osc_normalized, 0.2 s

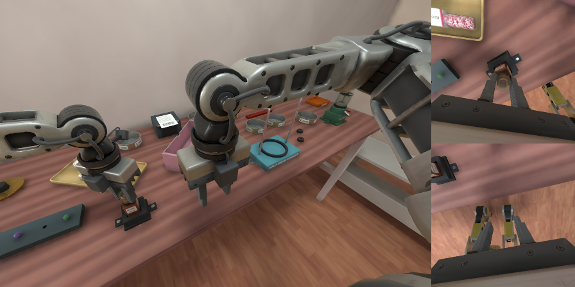R 300 -90 173, 0 0 -100, 18 -98 0, 43. L 420 111 96, 0 0 -100, -55 -84 0, 27. Base. Camera 121 -29 448, 74 -26 -62, -33 -94 0

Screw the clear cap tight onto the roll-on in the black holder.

[0.000, 0.000, 0.000, 0.000, 0.000, 0.000, 0.21, 0.000, 0.002, 0.000, -0.003, 0.002, -0.003, -0.09, 0.000, 0.000, 0.000]
